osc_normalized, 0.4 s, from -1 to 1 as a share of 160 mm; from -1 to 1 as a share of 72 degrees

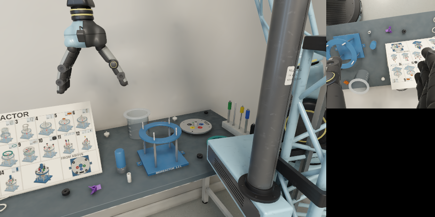R 262 582 392, 0 0 -100, 0 100 0, 152, tips 0 -92 176, 30 90 178, 0 90 178, -30 90 178. Base. Camera -378 473 535, 92 -15 -37, -18 -98 -4

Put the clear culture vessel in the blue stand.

[0.126, -0.050, -0.076, 0.000, 0.000, 0.000, -1.00, 0.000, 0.000, 0.000, 0.000, 0.000, 0.000, 0.000, 0.000, 0.000, 0.000, 0.000, 0.000, 0.000, 0.000, 0.000]
